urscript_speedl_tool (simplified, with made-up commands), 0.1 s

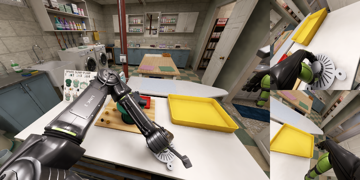R 469 216 290, 0 100 -1, 50 1 87, 96, tips 15 -12 123, 21 106 124, 4 106 125, -13 107 122, -28 104 102. L 156 518 240, -2 100 2, -68 0 -73, 40, tips 15 -19 124, 24 -74 125, 6 -74 125, -10 -42 56, -22 -42 51. Base. Camera 1424, 0 55 84, 100 0 0

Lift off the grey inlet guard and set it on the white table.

right: speedl(in_tool([0.000, 0.000, 0.000, 0.00, 0.00, 0.00]), a=5)
right: rq_move(0)
right: set_thumb([0.000, 0.000, 0.000])
right: set_index([0.000, 0.000, 0.000])
right: set_middle([0.000, 0.000, 0.000])
right: set_ring([0.000, 0.000, 0.000])
right: set_little([0.000, 0.000, 0.000])
left: speedl(in_tool([0.002, 0.000, 0.048, 0.00, 0.00, 0.00]), a=5)
left: rq_move(188)
left: set_thumb([0.000, 0.000, 0.000])
left: set_index([0.000, 0.000, 0.000])
left: set_middle([0.000, 0.000, 0.000])
left: set_ring([0.000, 0.000, 0.000])
left: set_little([0.000, 0.000, 0.000])
set_base([0.000, 0.000, 0.00])
